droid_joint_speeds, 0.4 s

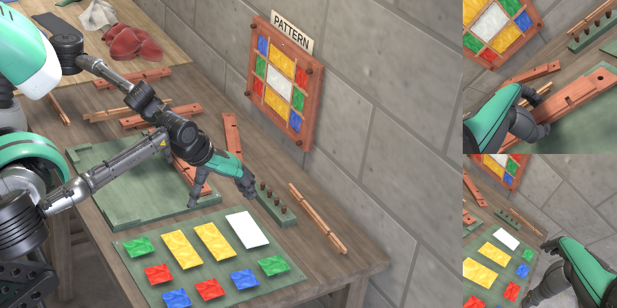R joints 60 121 -22 118 113 -65 15, 432 -411 231, 0 0 -100, 100 0 0, 96, tips 15 -12 123, 21 106 124, 4 106 125, -13 107 122, -28 104 102. L joints 101 28 -84 110 50 -89 81, 545 -3 34, 0 0 -100, -100 0 0, 32, tips 15 -22 124, 23 -69 126, 7 -69 125, -10 -43 56, -22 -41 51. Torso joints 129. Base. Camera -173 -1449 1159, 43 71 -57, 88 -48 7

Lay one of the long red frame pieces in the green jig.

[-0.01, 0.00, 0.01, 0.00, 0.00, 0.00, 0.00, 0.00, 0.000, 0.000, 0.000, 0.000, 0.000, 0.000, 0.000, 0.000, 0.000, 0.000, 0.000, 0.000, 0.000, 0.000, 0.000, -0.05, 0.00, -0.03, -0.01, -0.06, 0.04, 0.01, 0.93, -0.003, 0.030, 0.012, 0.004, -0.016, 0.005, -0.001, -0.013, 0.005, 0.000, 0.000, 0.000, 0.000, 0.000, 0.000, 0.000, 0.000, 0.000, 0.000]
